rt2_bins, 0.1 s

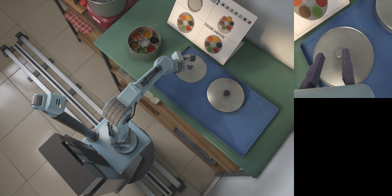R 569 -51 72, 71 -34 -61, -43 -90 0, 38. Base. Camera 54 -316 1166, 20 27 -94, 69 -73 -6

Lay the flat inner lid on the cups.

0 128 127 128 128 128 128 120 128 128 128
